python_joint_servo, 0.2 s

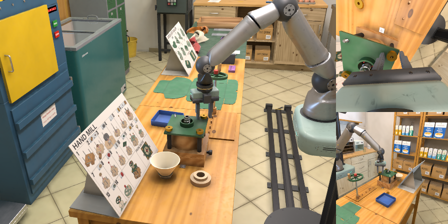R joints -19 31 1 100 -1 49 86, 533 176 161, 0 0 -100, -91 -41 0, 42. Torso joints 575. Base. Camera 382 1473 851, 20 -87 -46, -98 -22 -2
arm.servo_j([-0.326, 0.539, 0.022, 1.749, -0.013, 0.857, 1.503])
arm.gripper.move(0.042)
torso.move(0.575)
base.move(0.000, 0.000, 0.000)

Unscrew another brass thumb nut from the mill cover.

arm.servo_j([-0.390, 0.541, -0.064, 1.745, 0.046, 0.858, 1.804])
